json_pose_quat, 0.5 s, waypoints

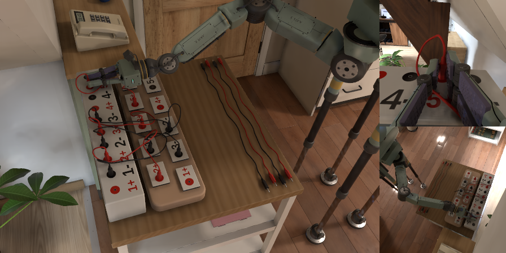R 1037 -185 118, 100 2 -6, 2 -100 5, 11. Base. Camera 1041 749 920, -23 -62 -75, -95 30 4
{"arm": {"position": [1.037, -0.185, 0.118], "rotation": [0.010, 0.726, 0.023, 0.687], "gripper": 0.011}, "base": [0.000, 0.000, 0.000]}

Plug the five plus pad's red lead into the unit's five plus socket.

{"arm": {"position": [1.038, -0.185, 0.117], "rotation": [0.008, 0.729, 0.023, 0.684], "gripper": 0.026}}
